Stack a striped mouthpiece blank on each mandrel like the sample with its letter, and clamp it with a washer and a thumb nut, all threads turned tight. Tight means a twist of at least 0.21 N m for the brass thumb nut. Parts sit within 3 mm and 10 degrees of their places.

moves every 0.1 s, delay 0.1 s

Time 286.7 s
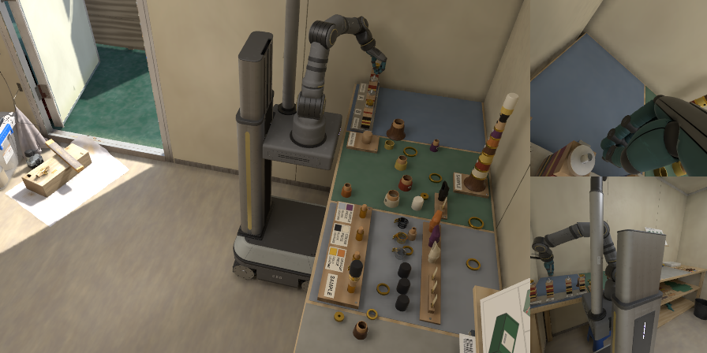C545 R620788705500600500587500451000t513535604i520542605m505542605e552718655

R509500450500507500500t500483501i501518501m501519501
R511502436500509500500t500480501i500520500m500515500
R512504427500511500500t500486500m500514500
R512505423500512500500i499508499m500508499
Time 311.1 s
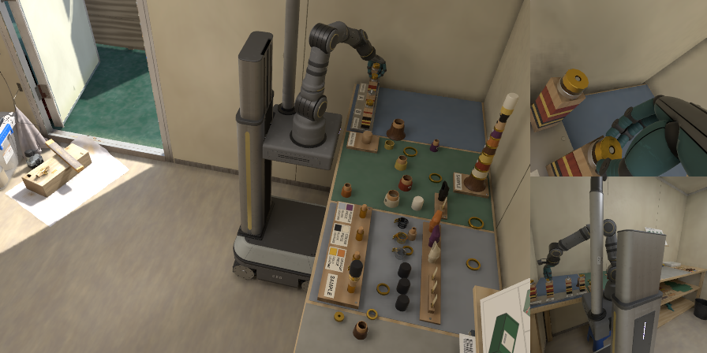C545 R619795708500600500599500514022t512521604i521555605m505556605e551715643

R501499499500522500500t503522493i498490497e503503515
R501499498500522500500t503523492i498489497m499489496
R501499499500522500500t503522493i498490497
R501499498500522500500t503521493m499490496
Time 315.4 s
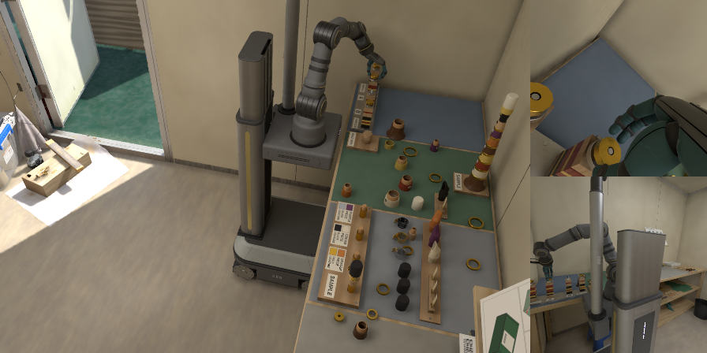C545 R619794708500600500594500467036t512515605i520564606m505563606e555718652

R500499499501446500500
R500499499501449500500
R501499499500454500500
R501499499500460500500
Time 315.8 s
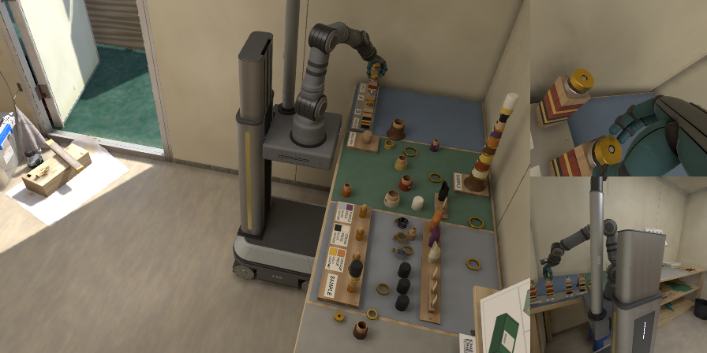C545 R619795708499600500594501535036t512515605i520564606m505563606e550715641

R502499499500464500500
R501499499501464500500
R501499499501463500500
R501499500501463499500
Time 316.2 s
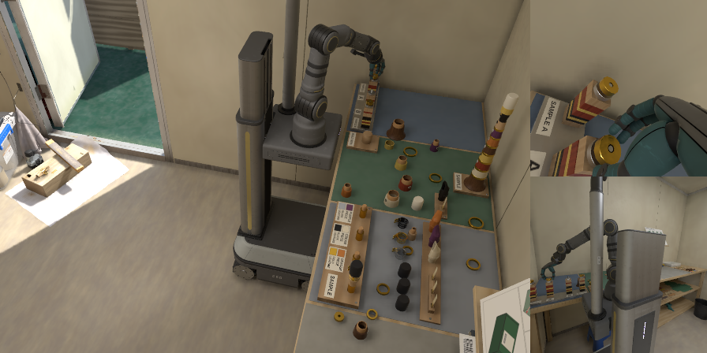C545 R619795707499600499567501574036t512515605i520564606m505563606e551715639

R501498501501472499500
hold
R500499500501495500500
Rt500504500i500497500m500498500
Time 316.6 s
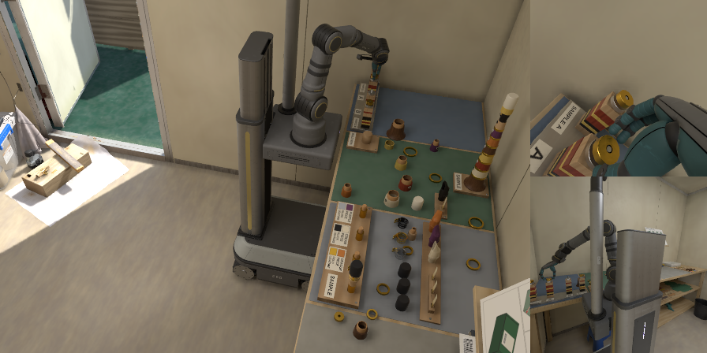C545 R620794708500600500537500593036t512515605i520564606m505563606e554715641

Rt500507500i500494500m500494500
R500500499i500493500
Rt500506500i500493500m500494500
R500500499t500500499i500493500m500494500
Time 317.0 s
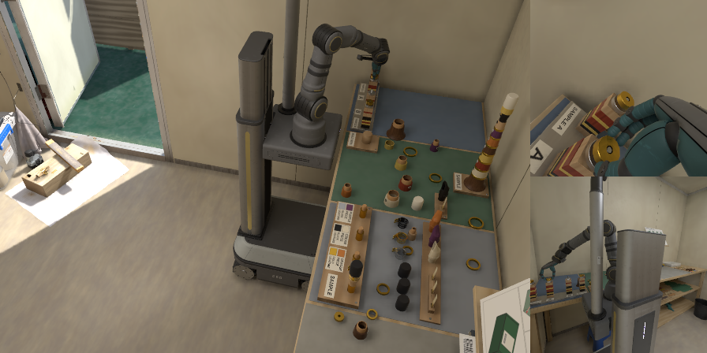C545 R620794708500600500536500593027t512519605i520558606m505559606e554715641

Ri500498499m500494499
Rt501504499i500496499m500499499
Rt501511498i499495498m500498498
Rt502516497i499492498m500496498
Rt502517496i498491498m500494498
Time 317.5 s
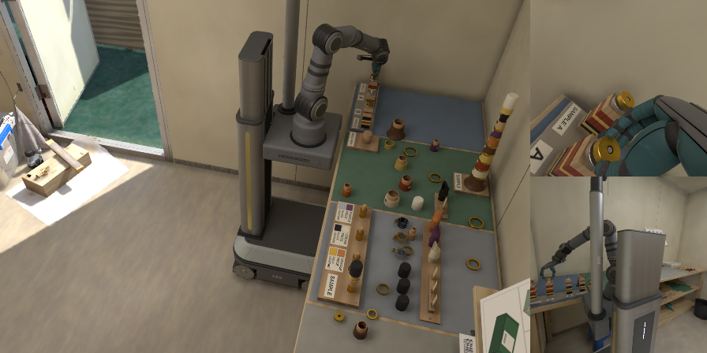C545 R619794708500600500536500593023t512521604i520556606m505555605e554715641

hold
hold
Rt502515496
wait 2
R500500499500506500500t503518495i499489497m500492497
R500500499500512500500t504527491i498484495m499488495
R500499499500516500500t505530489i498483494m499486494
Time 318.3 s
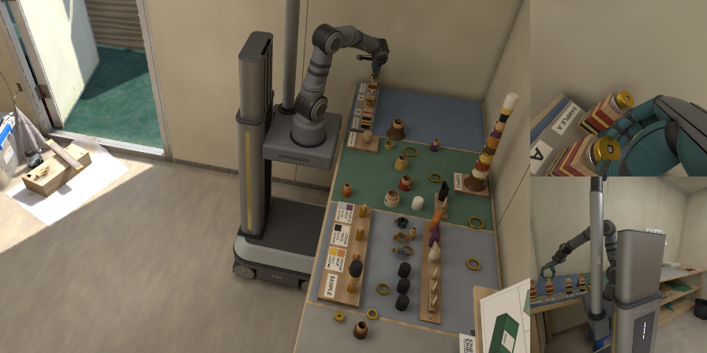C545 R620794708500600500540500592021t511521604i521555606m505555605e554715641

R500500499500517500500t505530488i497483494
R500500499500517500500
R500500499500516500500
R500500499500516500500
